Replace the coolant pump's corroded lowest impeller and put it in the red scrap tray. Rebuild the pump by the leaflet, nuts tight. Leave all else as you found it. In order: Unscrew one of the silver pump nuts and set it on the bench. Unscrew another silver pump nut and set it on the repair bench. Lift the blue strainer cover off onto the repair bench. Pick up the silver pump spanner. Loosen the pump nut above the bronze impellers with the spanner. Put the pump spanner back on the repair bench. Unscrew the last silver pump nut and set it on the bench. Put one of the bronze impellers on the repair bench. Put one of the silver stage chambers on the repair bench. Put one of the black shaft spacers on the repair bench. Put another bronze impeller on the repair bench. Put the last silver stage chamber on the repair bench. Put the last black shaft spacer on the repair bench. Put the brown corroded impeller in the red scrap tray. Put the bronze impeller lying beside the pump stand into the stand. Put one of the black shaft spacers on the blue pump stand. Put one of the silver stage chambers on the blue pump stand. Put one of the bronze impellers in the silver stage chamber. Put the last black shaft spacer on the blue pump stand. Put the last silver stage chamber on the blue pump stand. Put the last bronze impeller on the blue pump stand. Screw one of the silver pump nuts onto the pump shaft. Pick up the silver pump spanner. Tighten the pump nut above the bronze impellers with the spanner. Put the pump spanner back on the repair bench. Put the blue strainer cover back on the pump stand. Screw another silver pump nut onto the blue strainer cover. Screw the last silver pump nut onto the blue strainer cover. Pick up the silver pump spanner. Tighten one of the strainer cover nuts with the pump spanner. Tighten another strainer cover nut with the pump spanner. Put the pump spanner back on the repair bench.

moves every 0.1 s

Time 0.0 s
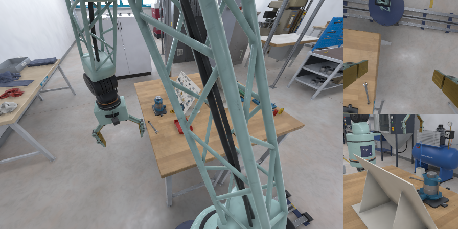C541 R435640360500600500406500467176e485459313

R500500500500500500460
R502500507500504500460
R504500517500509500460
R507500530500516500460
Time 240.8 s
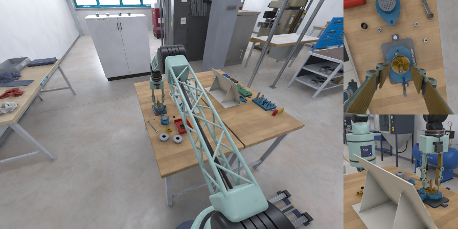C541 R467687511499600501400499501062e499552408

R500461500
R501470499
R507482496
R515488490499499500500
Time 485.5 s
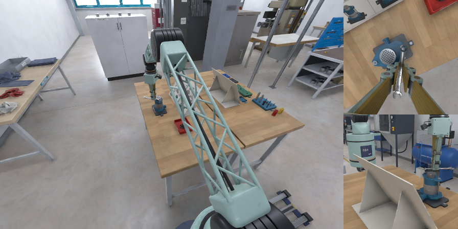C541 R458669503500600500470500405012e494537400

R513495507499529500500
R517497508500537500500
R519498508500540500500
R519497508500540500500
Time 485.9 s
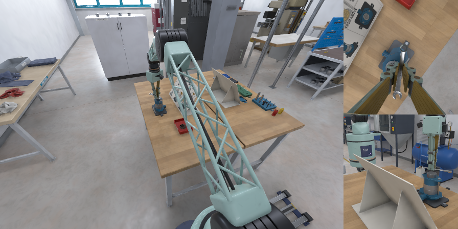C541 R466668506500600500423500436012e498538402

R519499508500540500500
R518499508501540500500
R519500509501540500500
R519500509500540499500
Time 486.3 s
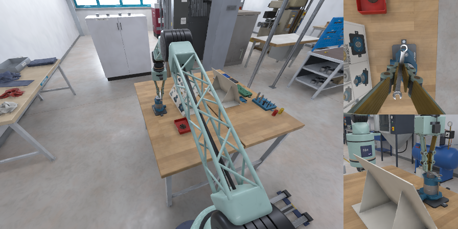C541 R474668510500600500400500493012e503538404

R519501509500540500500
R518503508500539500500
R518505507501538500500
R516507507501534499500
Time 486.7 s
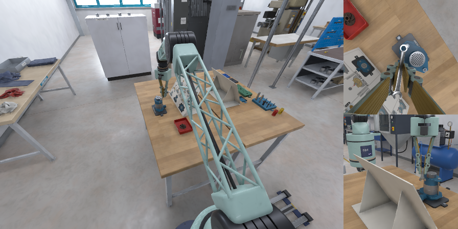C541 R481669513500600500410500544012e507541406

R511509505500523499500
R506509503500513500500
R503506501501506500500
R501501500501502500500
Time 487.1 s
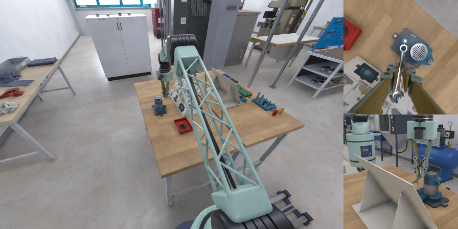C541 R485672514500600500424500565012e509543408

hold
hold
R496501496
R493502492500501500500
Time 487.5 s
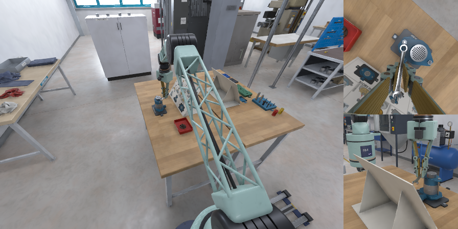C541 R484673513500600500424500565012e509543407

R492501490
R493500491
R495502496
R498504499499500500500
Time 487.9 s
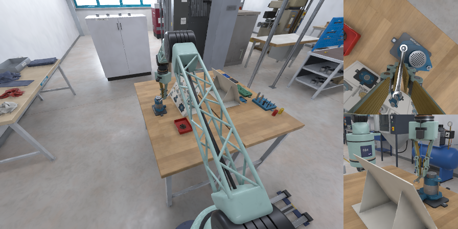C541 R481674510500600501425500566012e507540405

R500503500
R501502500
R500501500
hold
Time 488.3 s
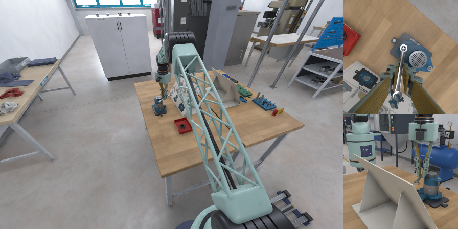C541 R481675510500600500425500566012e507541406

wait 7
R500500500
R500501500
R500502500
R500502500
